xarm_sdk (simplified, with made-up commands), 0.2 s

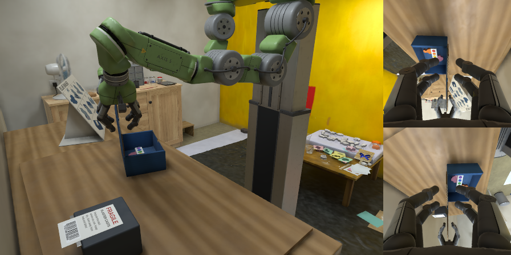R 587 -184 216, 6 45 -89, -99 14 0, 32, tips 18 -23 147, 18 25 146, -18 24 146, -18 -24 146. L 626 110 217, -6 -45 -89, 99 -13 0, 32, tips 18 24 146, 18 -24 147, -18 -24 146, -18 24 146. Base. Camera 753 807 442, -43 -84 -34, -89 46 -2
right.set_servo_cartesian([586.8, -183.5, 216.3, 179.7, 27.0, -98.0])
right.set_gripper_position(213)
right.move_thumb(18.4, -22.9, 146.6)
right.move_index(18.4, 24.7, 146.3)
right.move_middle(-18.4, 23.7, 146.4)
right.move_ring(-18.4, -24.2, 146.3)
left.set_servo_cartesian([626.1, 109.7, 216.9, 179.8, 26.8, 82.3])
left.set_gripper_position(213)
left.move_thumb(18.3, 23.9, 146.5)
left.move_index(18.4, -23.7, 146.6)
left.move_middle(-18.4, -23.9, 146.2)
left.move_ring(-18.4, 23.5, 146.5)
base.move(0.0, 0.0, 0.0)

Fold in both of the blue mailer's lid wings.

right.set_servo_cartesian([585.2, -174.0, 198.4, 180.3, 26.8, -97.7])
right.set_gripper_position(163)
right.move_thumb(18.4, -18.0, 146.6)
right.move_index(18.4, 20.8, 146.3)
right.move_middle(-18.4, 19.8, 146.4)
right.move_ring(-18.4, -20.3, 146.3)
left.set_servo_cartesian([622.5, 100.7, 199.2, 179.8, 26.8, 81.8])
left.set_gripper_position(158)
left.move_thumb(18.3, 19.0, 146.4)
left.move_index(18.4, -18.8, 146.6)
left.move_middle(-18.4, -20.0, 146.2)
left.move_ring(-18.4, 18.7, 146.5)
